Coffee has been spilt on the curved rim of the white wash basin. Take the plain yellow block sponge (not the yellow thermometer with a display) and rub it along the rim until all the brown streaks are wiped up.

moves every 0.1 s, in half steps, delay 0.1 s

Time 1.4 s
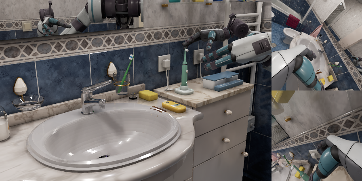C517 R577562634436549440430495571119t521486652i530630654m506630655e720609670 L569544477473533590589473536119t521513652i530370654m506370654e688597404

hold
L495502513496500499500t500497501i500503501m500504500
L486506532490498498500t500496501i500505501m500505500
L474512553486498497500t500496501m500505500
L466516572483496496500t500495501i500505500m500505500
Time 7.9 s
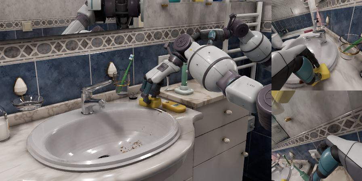C517 R577562634436549440430495571119t521486652i530630654m506630655e720609670 L513601541478595524573500568022t521464653i530423654m506421655e604582453

hold
L500502500
L500504500
L500504498
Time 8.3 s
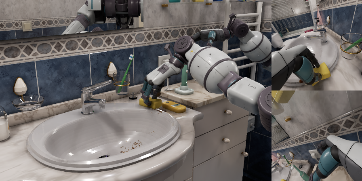C517 R578562634436549440430495571119t521486652i530630654m506630655e720609670 L513601541478595524573500569022t521464653i530423654m506421655e604582453

L509502490498502500500
L520500478498506500500
L532500465498510500500
R500498498 L537502458499512498500
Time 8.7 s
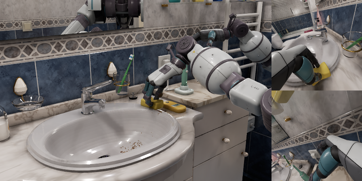C517 R577562634436549440430495571119t521486652i530630654m506630655e720609670 L516601537479595523575500566022t522464653i530423654m506421655e607582447

L536502453499514498500t500499499
L534502453500514498500
L529500458499512498500t500499500
L523500467499508498500
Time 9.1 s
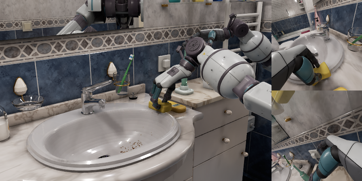C517 R578562634436549440430495571119t521486652i530630654m506630655e720609670 L524601528482595525581500558023t522465653i530423654m506421655e613582435

L503502486500502500500
L482502508500496500500
L464502528500492500500
L456502536502488500500
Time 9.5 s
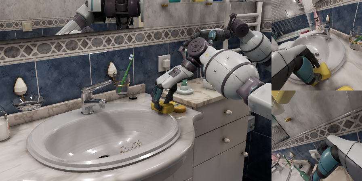C517 R578562633436549440430495571119t521486652i530630654m506630655e719609670 L521601528482595524580500560023t522465653i530423654m506421655e612582437

L457502541502486500500
L461502540501488502500
L466500537501490502500
L474502529500490502500
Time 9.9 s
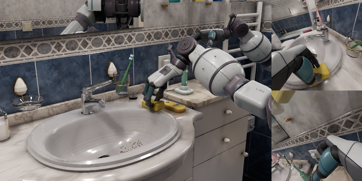C517 R578562634436549441430495571119t521486652i530630654m506630655e719609670 L513601536479595524575499566023t522465653i530423654m506421655e607583449

L496500507500498502500
L520502484500506500500
L540500463500512500500
L549500454498514500500
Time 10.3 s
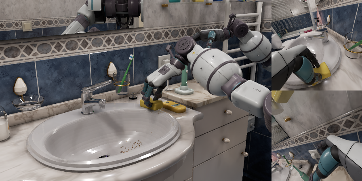C517 R577562634436549440430495571119t521486652i530630654m506630655e720609670 L516601534480595524576500565023t522465653i530423654m506421655e609584446

L548502448499516498500
L543502445499516498500
L537502441499516498500
L534502438499514498500
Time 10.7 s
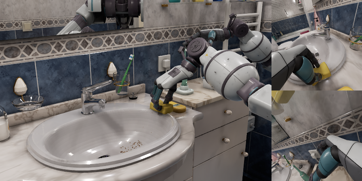C517 R577562634436549440430495571119t521486652i530630654m506630655e720609670 L525602523483595525583500556023t522465653i530423654m506421655e617583431

L528502445499514498500
L522502454499512498500
L513502472
hold
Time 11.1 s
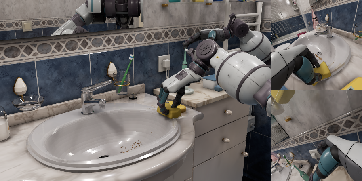C517 R578562634436549440430495571119t521486652i530630654m506630655e720609670 L530602514486596525587500549023t522465653i530423654m506421655e624580421

hold
L498500500
L499498498
L488490489
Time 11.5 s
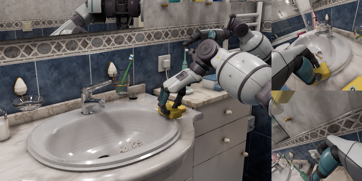C517 R577562634436549440430495571119t521486652i530630654m506630655e719609670 L530601513486596525587500549023t522465653i530423654m506421655e624580420

L474480479500498500500
L451480467501496502500e489480495
L434492459501494502500e489482495
L420508451501494502500e487486501
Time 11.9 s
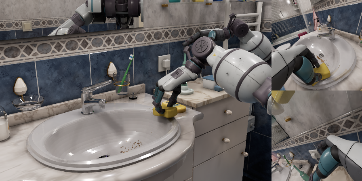C517 R578562634436549440430495571119t521486652i530630654m506630655e720609670 L521598507485596525586500551023t522465653i530423654m506421655e622577420

L414520450502494500500
L411528451501494502500
L411536453501494502500
L416548458501494502500
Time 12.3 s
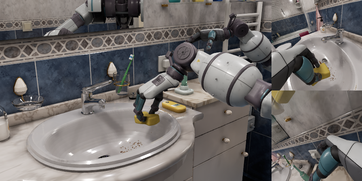C517 R577562634436549441430495571119t521486652i530630654m506630655e719609670 L503604497484595526584499554022t522465653i530423654m506421655e619576422

L418558465501494502500e483506525
L423568470501494504500
L426574475501494504500
L433580481501494504500
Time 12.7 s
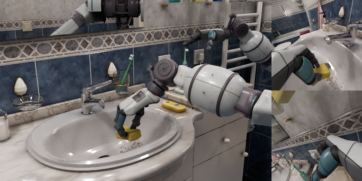C517 R577562634436549441430495571119t521486652i530630654m506630655e719609670 L487617491482595526582499558022t522465653i530423654m506421655e615578429

L435582486501494504500
L447578491501494504500e483516543
L462570497501494502500e486512538
L475552500
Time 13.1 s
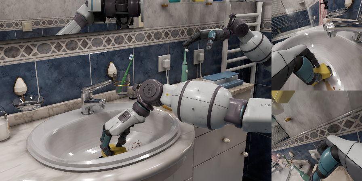C517 R577562634436549441430495571119t521486652i530630654m506630655e720609670 L475632488481594527580499561022t522465653i530423654m506421655e611581438

L485536500499496504500
L493518502
L500508502500498502500
hold
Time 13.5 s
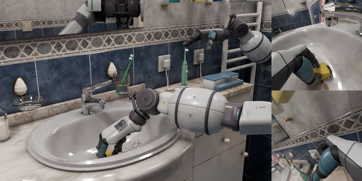C517 R578562634436549440430495571119t521486652i530630654m506630655e720609670 L473637488479594526578500562022t522465653i530423654m506421655e611583441

hold
hold
L510502511502500499500
L521502524503500497500
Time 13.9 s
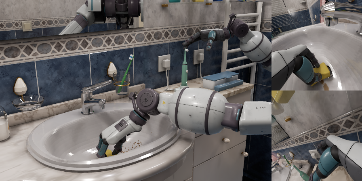C517 R578562634436549440430495571119t521486652i530630654m506630655e720609670 L474637489479594527578500562022t522465653i530423654m506421655e611583441

L534500537506500493500
L540498547507500489500
L543498550509500488500
L545498550510500486500
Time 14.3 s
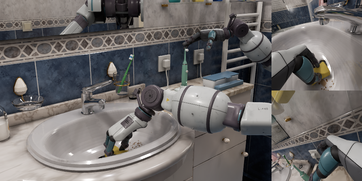C517 R577562634436549440430495571119t521486652i530630654m506630655e720609670 L482636498484594531578493562022t522465653i530423654m506421655e613586441

L544496548513500483500
L541492549517500480500
L541488549518500478500
L542488548518502476500
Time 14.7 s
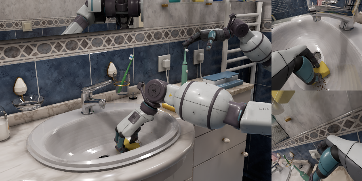C517 R578562634436549440430495571119t521486652i530630654m506630655e720609670 L491635508496591541576476561022t522464653i530423654m506421655e614587443

L535488542516502479500
L529494532513502483500
L517498521
L506502510503500495500
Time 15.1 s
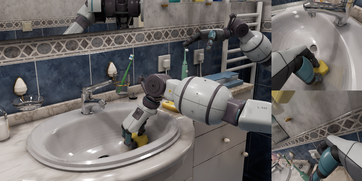C517 R578562634436549440430495571119t521486652i530630654m506630655e720609670 L498632515506587549573463558022t522464653i530423654m506421655e613588444

hold
hold
L501504502
hold
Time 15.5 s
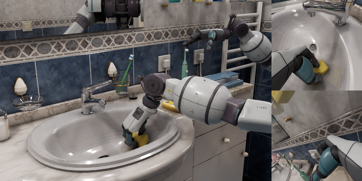C517 R578562634436549440430495571119t521486652i530630654m506630655e720609670 L498632515507587549572461558022t522464653i530423654m506421655e613588445

hold
L501482504497500503500
L500456506497500505500
L498426508494502507500
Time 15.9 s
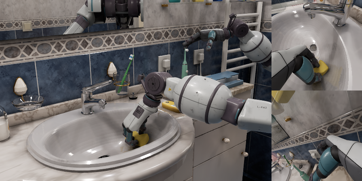C517 R577562634436549440430495571119t521486652i530630654m506630655e720609670 L498628516505588548573464558022t522464653i530423654m506421655e613587444

L498406508494502509500e480470489
L499392512491500510500e475464492
L502390517492500508500e471464499
L505394538494500509500e467468515
